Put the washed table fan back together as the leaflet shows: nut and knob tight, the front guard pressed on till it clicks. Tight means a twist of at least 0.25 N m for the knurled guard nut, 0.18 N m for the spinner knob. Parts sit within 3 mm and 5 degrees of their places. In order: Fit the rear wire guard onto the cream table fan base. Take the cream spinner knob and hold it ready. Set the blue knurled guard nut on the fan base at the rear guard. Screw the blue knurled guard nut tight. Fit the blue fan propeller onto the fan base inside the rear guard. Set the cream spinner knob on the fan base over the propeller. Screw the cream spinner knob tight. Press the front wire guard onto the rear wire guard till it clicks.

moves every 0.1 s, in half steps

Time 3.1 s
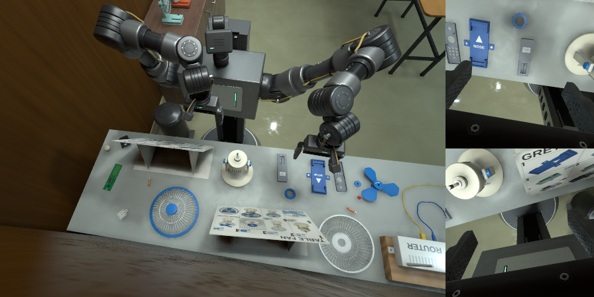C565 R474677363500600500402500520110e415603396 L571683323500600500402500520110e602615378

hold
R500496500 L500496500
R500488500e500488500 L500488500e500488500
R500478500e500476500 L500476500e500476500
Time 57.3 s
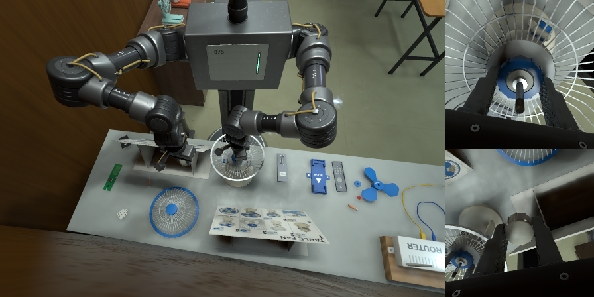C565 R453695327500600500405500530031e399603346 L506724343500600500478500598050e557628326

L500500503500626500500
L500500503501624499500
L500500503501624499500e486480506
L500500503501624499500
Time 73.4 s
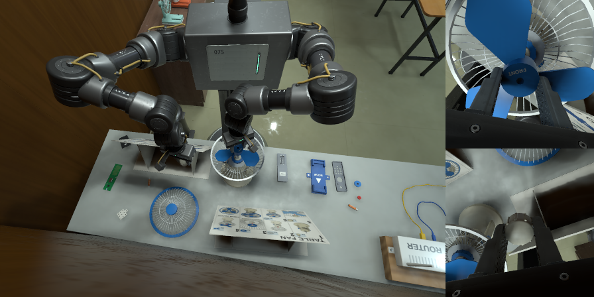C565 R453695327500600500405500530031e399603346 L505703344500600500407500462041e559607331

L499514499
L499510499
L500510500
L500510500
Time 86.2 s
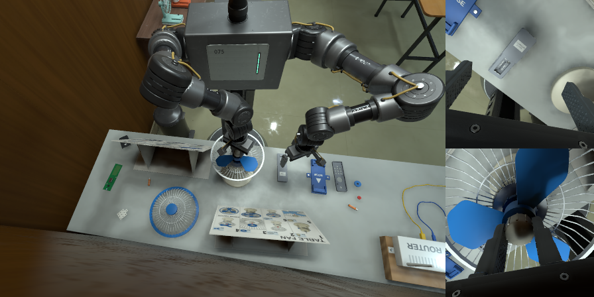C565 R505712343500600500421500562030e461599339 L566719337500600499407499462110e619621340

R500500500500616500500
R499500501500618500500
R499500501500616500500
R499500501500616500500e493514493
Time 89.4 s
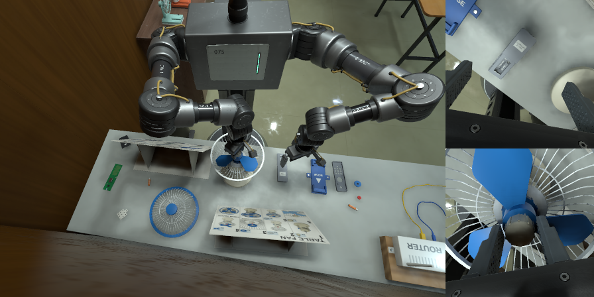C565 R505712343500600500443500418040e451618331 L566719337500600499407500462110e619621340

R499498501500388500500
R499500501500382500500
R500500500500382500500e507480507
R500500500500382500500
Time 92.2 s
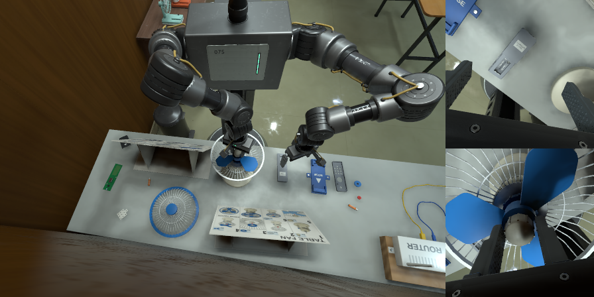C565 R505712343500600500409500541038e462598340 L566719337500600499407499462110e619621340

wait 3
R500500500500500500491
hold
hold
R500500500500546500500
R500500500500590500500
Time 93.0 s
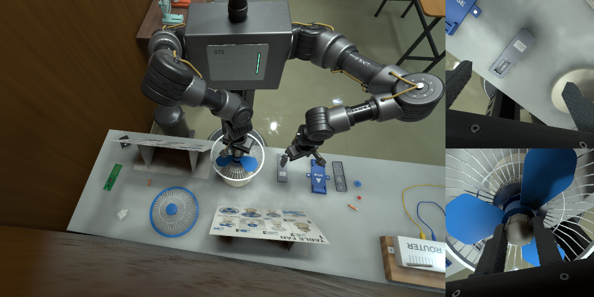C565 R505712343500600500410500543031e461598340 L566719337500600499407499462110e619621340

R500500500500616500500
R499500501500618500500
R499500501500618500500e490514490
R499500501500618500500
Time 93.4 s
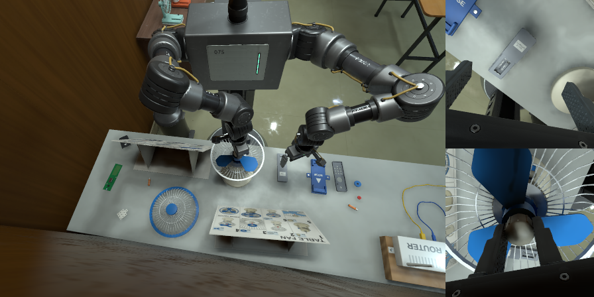C565 R505712343500600500466500594031e459602338 L566719337500600499407499462110e619621340

R499500501500618500500
R499500501500618500500e489516492
R499500501499620499500
R499500501499618499500
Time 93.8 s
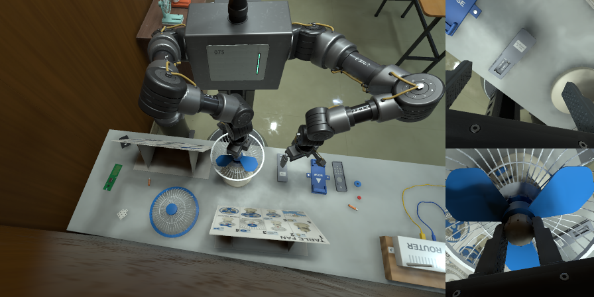C565 R505712343500600500545500589031e457605336 L566719337500600499407499462110e619621340

R499500501500618500500e493514493
R499500501500618500500
R499500501500618500500
R499500501500618500500
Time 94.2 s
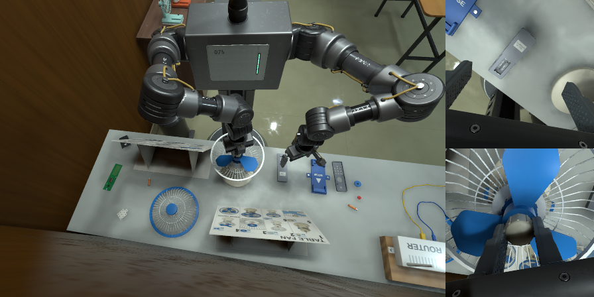C565 R505712343500600500598500520031e455608334 L566719337500600499407499462110e619621340

R499500501500618500500e494514494
R499500501500616500500
R499500501500618500500
R499500501500620500500
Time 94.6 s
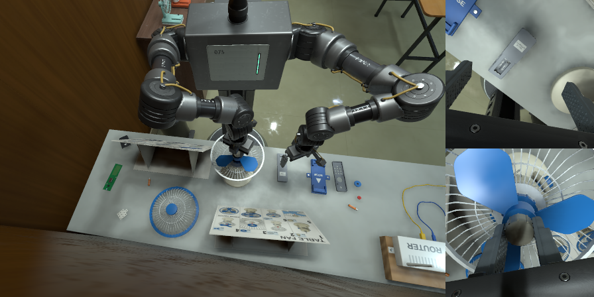C565 R505713343500600500582500442031e453612333 L566719337500600499407499462110e619621340

R499500501499620499500e496514496
R500500500499618499500
R500500500499618499500
R500500500497618500500
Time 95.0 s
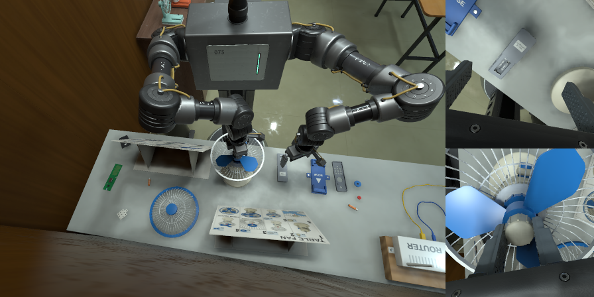C565 R505713343500600500513500401031e452615332 L566719337500600499407499462110e619621340

R500500500497618500500e499514496
R500500500497614500500
R500500500497596500500
R500500500499570501500
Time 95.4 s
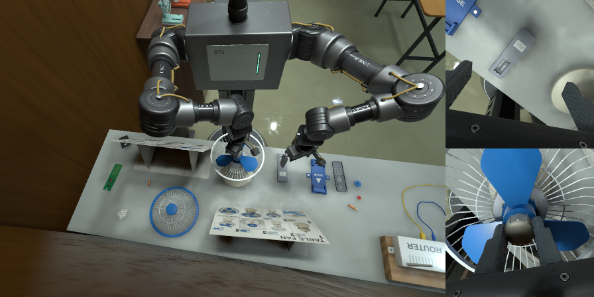C565 R505713343500600500448500415031e451618331 L566719337500600499407499462110e619621340

R500500500500540500500
R500500500500516500510
R500500500499502501509
hold
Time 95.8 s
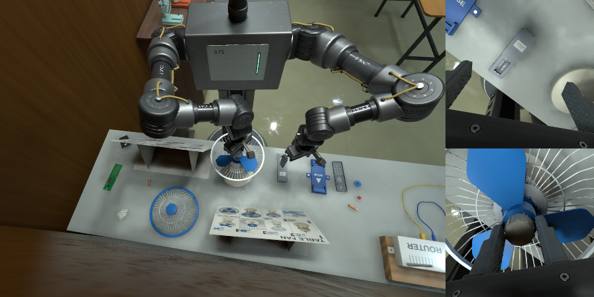C565 R505713343500600500428500430041e451619331 L566719337500600499407500462110e619621340

R500500500500500500500
R500500500500494500500
R499500501500456500500e503488503
R499500501500412500500
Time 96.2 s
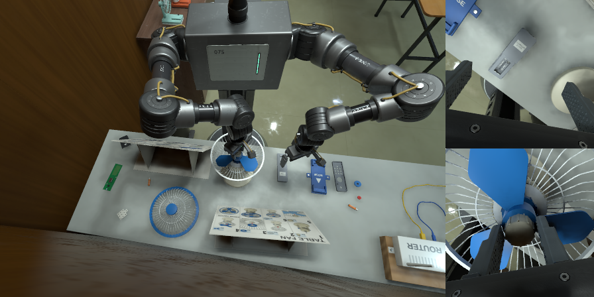C565 R505713343499600500436499423040e451619331 L566719337500600499407500462110e619621340

R500498500500386500500
R501500501500384500500e504482504
R500500500500382500500
R500500500500382500500
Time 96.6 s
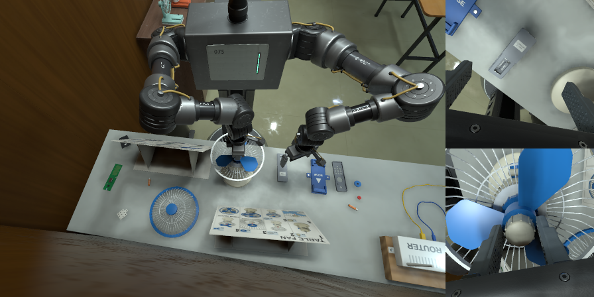C565 R505713343500600499509499400040e452615332 L566719337500600499407500462110e619621340

R499500501500382500500e503482506
R499498501500382500500
R499498501501382501500
R500500500501382501500
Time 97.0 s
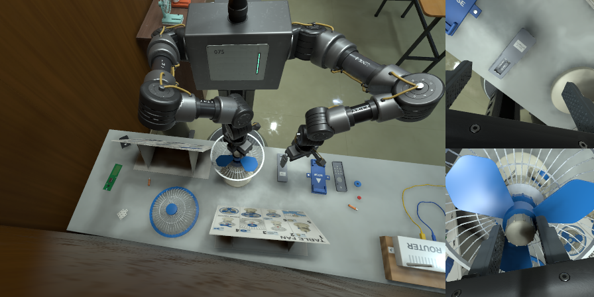C565 R505713343500600500579500439040e453612333 L566719337500600499407500462110e619621340

R500500500500384500500e509480508
R500500500500382500500
R500498500500382500500
R500500500500382500500
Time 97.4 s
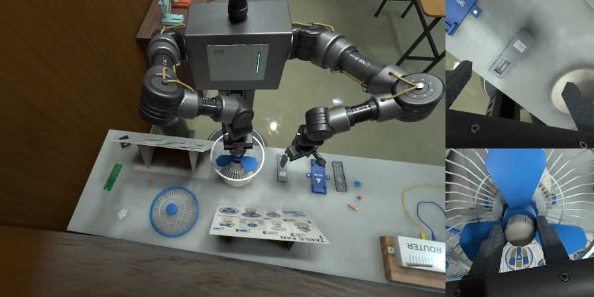C565 R505713343499600500599501515040e455609334 L566719337500600499407500462110e619621340

R500500500500384500500e507482507
R499500501500382500500
R500498500500382500500
R500498500500382500500e509482508
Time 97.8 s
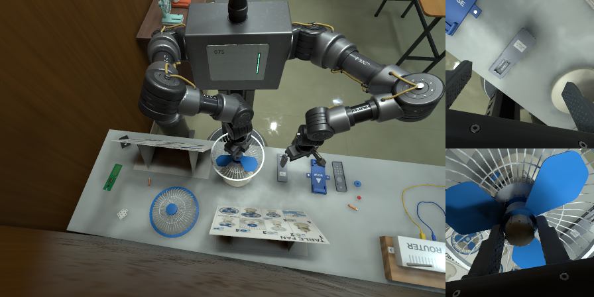C565 R505713343500600500557501582040e457605336 L566719337500600499407500462110e619621340

R500500500500382500500
R499500501500382500500
R500500500500384500500e510482510
R500500500501382501500
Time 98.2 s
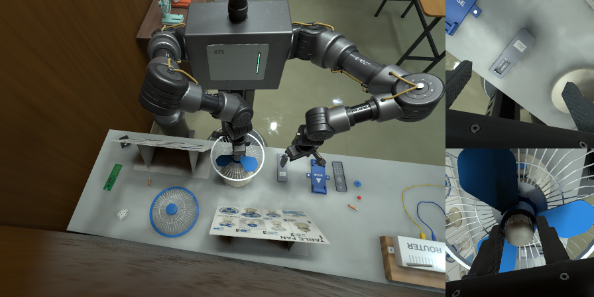C565 R505713343500600499490501600040e459602337 L566719337500600499407500462110e619621340

R500500500501382501500
R500500500500386500500
R500500500500406500500e506484508
R499500499500430500500
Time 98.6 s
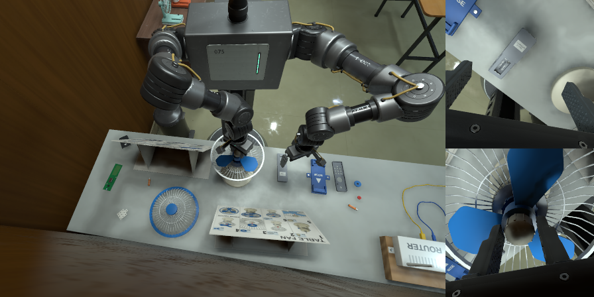C565 R505713343500600499418500557040e461599339 L566719337500600499407500462110e619621340

R500498500500462500500
R500498500500484500484
hold
hold
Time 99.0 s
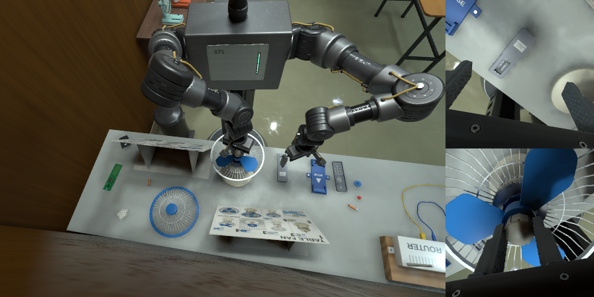C565 R505712343500600499409500542031e461598340 L566719337500600499407499462110e619621340

hold
hold
R500500500500502500492
hold
hold
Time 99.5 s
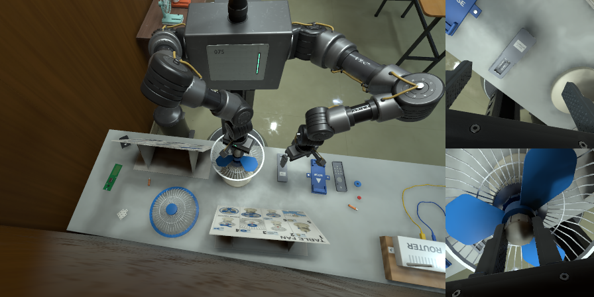C565 R505712343500600499410500543030e461598340 L566719337500600499407500462110e619621340

R500500500500544500500
R500500500500590500500
R500500500500616500500e490514490
R499500501500618500500
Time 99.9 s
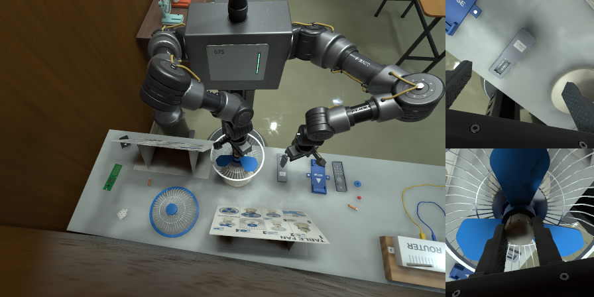C565 R505713343500600500440500580030e460600339 L566719337500600499407500462110e619621340

R499500501500618500500
R499500501499618499500e489514492
R499500501499618499500
R499500501499616499500
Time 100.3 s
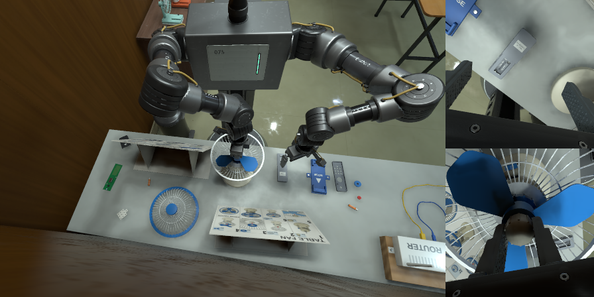C565 R505713343499600500526500597030e458603337 L566719337500600499407499462110e619621340

R499502501499618499500e491516492
R499502501499618499500
R499502501499618499500
R499502501500620500500
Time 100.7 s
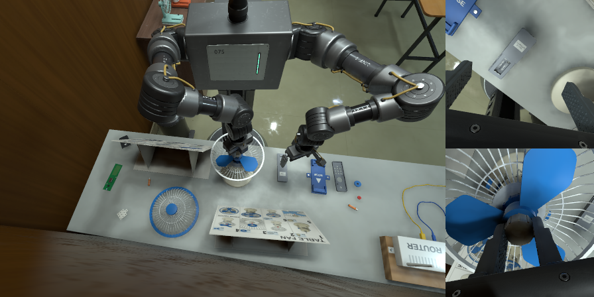C565 R505713343500600500588500547030e456607335 L566719337500600499407499462110e619621340

R499502501500618500500e493516493
R499502501500618500500
R499502501500618500500
R499502501500618500500
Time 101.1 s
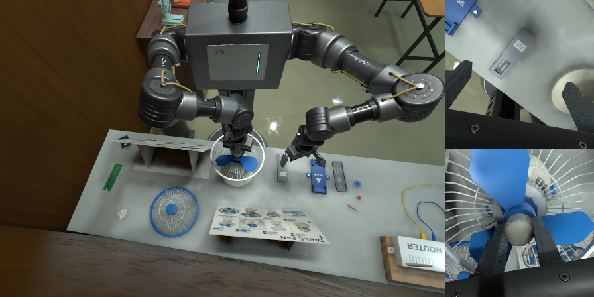C565 R505713343500600500598500478030e454610334 L566719337500600499407499462110e619621340

R499502501500618500500e499514496
R499502501500618500500
R499502501500616500500
R500502500500618500500
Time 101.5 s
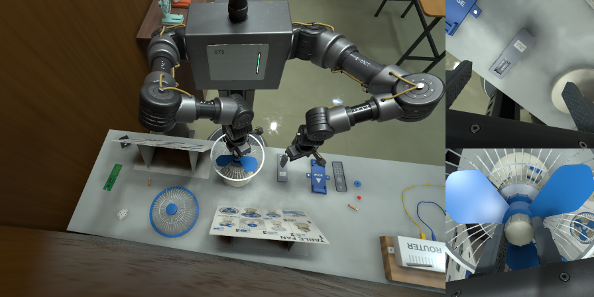C565 R505713343500600500543500410030e453613332 L566719337500600499407499462110e619621340

R500502500500620500500e494516494
R500502500500618500500
R500502500500618500500
R500502500500614500500
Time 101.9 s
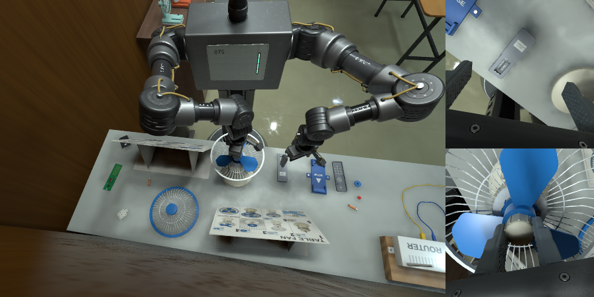C565 R505713343500600500464500407030e452617331 L566719337500600499407499462110e619621340

R500502500500596500500e497510497
R500502500500570500500
R500502500500540500500
R500502500500516500510
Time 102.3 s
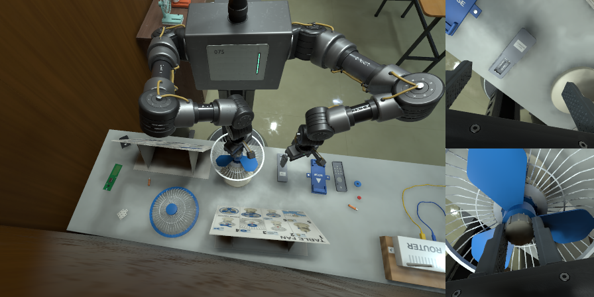C565 R505713343500600500428500430030e451619331 L566719337500600499407499462110e619621340

hold
hold
hold
R500498500500492500500
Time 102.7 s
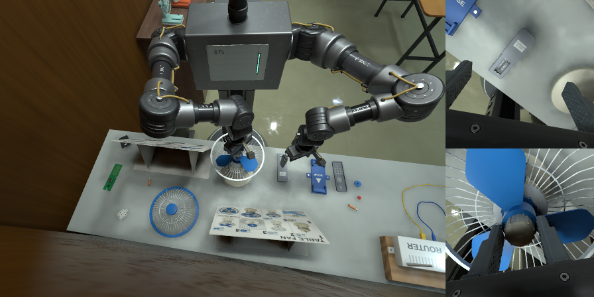C565 R505713343500600500428500430040e451619331 L566719337500600499407500462110e619621340

R499498501500454500500
R500498500500412500500
R500500500500388500500
R500500500500384500500e509484506
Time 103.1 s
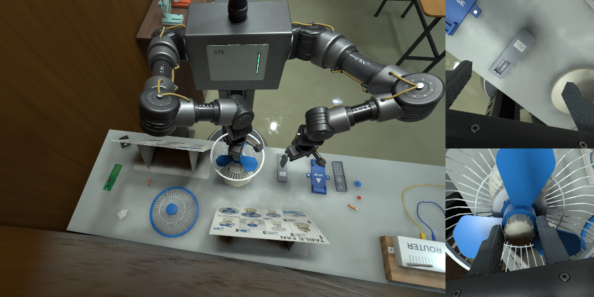C565 R505713343500600500469500405040e452617331 L566719337500600499407500462110e619621340

R499500501500382500500
R500500500500384500500
R499500501500382500500e507480507
R500500500500384500500
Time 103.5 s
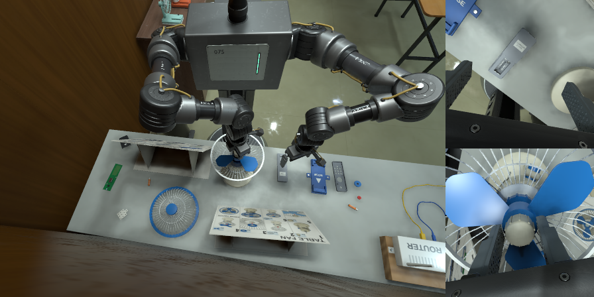C565 R505713343500600500556500417040e453614332 L566719337500600499407500462110e619621340

R500498500500384500500
R501500501500384500500
R500500500500382500500e507480507
R500500500500382500500
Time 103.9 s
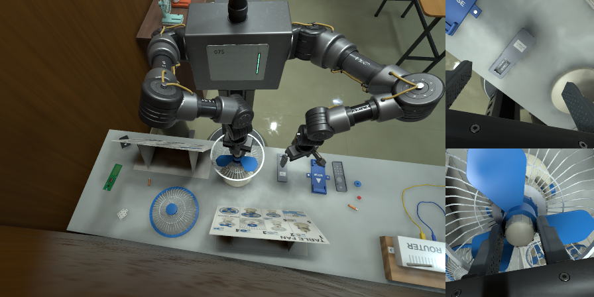C565 R505713343500600500596500473040e454611333 L566719337500600499407500462110e619621340

R500498500500384500500
R499500501500384500500
R499500501500382500500e509480508
R500500500500384500500
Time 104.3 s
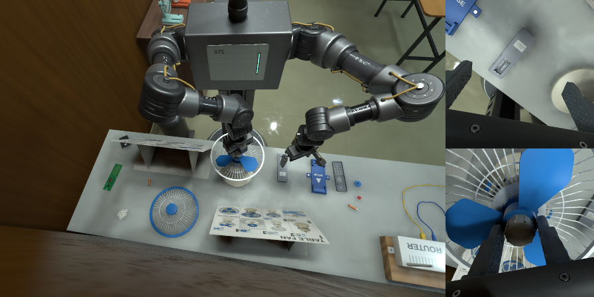C565 R505713343500600500580500560040e456607335 L566719337500600499407500462110e619621340

R500500500500384500500
R500498500500384500500
R499500501500382500500e510480510
R499500501501384501500
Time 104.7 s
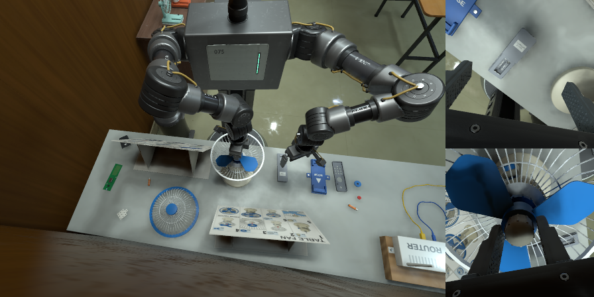C565 R505713343500600500513500599040e458604336 L566719337500600499407500462110e619621340

R500500500501384501500
R501498499500382500500
R500500500500382500500e507482510
R500500500500386500500
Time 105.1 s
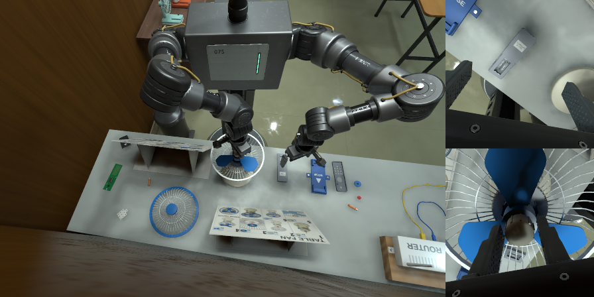C565 R505713343500600500438500578040e460601338 L566719337500600499407500462110e619621340

R500500500500406500500
R500498500500430500500
R500500500500460500500
R500500500500484500484
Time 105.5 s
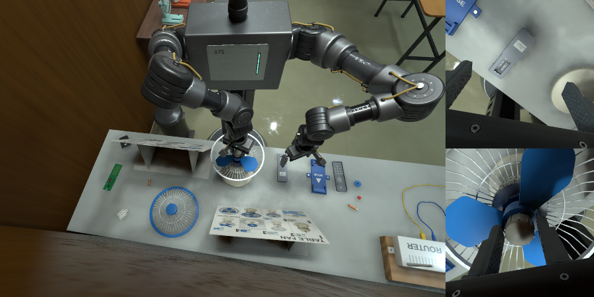C565 R505713343500600499411500545040e461599339 L566719337500600499407499462110e619621340

hold
hold
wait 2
R500500500500502500492
hold
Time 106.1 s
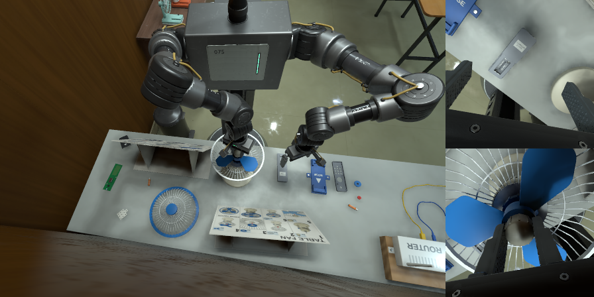C565 R505713343500600499411500545031e461599339 L566719337500600499407500462110e619621340

hold
R500500500500546500500e499502499
R500500500500592500500
R500500500500620500500
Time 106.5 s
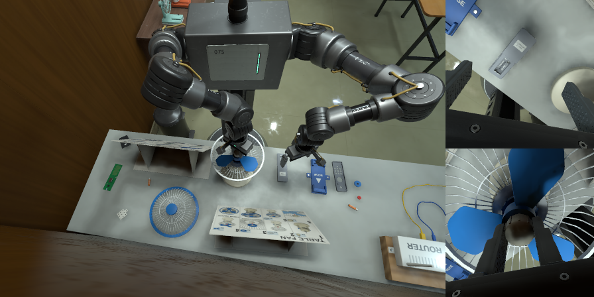C565 R505713343499600500428500570031e461600339 L566719337500600499407499462110e619621340

R499500501500622500500e487514490
R499500501499622499500
R499500501499622499500
R499500501499622499500
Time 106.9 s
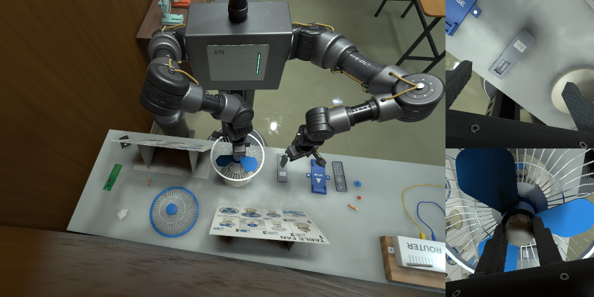C565 R505713343499600500504500600031e458603337 L566719337500600499407499462110e619621340

R499500501499622499500e491514492
R499500501499622499500
R499500501499622499500
R499500501500622500500
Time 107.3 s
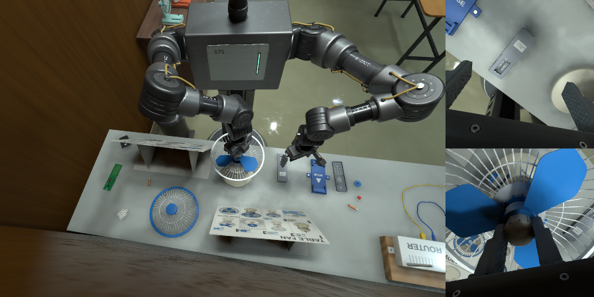C565 R505713343500600500570500572031e456607335 L566719337500600499407499462110e619621340

R499500501500622500500e494514494
R499500501500624500500
R499500501500622500500
R499500501500624500500
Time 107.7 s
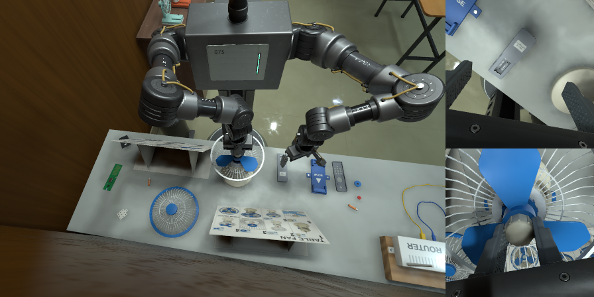C565 R505713343500600500600500496031e454610334 L566719337500600499407499462110e619621340

R499500501500620500500e494514494
R499500501500622500500
R499500501500618500500
R499500501500600500500
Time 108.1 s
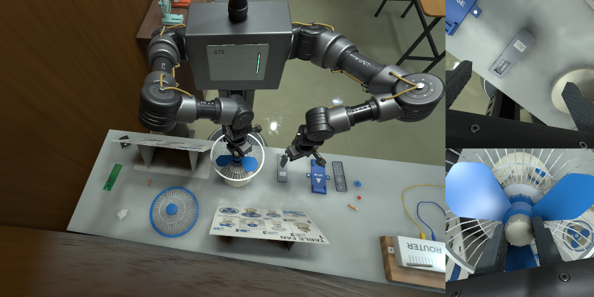C565 R505713343500600500556500417031e453614332 L566719337500600499407499462110e619621340

R500500500500574500500
R500500500500540500500
R500500500500516500500
hold
